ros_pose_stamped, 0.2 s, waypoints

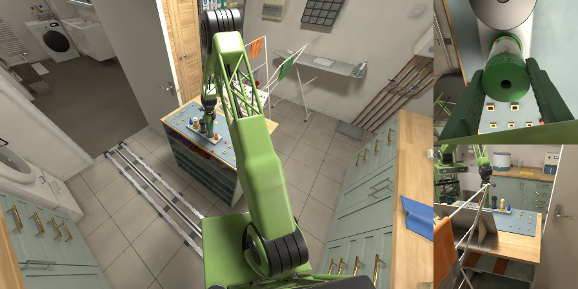R 852 120 969, 0 0 -100, 83 -56 0, 50. Base. Head -8 50. Camera 16 184 1759, 64 -9 -77, -14 -99 0
pose: {position: {x: 0.8524, y: 0.1196, z: 0.9686}, orientation: {x: -0.883, y: -0.469, z: 0.000, w: 0.000}}
gripper: {position: 0.0501}
base: {forward: 0.0000, left: 0.0000, turn_left: 0.000}
head: {pan: -0.139, tilt: 0.872}

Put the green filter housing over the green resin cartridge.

pose: {position: {x: 0.8524, y: 0.1196, z: 0.9666}, orientation: {x: -0.885, y: -0.465, z: 0.000, w: 0.000}}
gripper: {position: 0.0405}
base: {forward: -0.0001, left: 0.0000, turn_left: 0.000}
head: {pan: -0.136, tilt: 0.872}
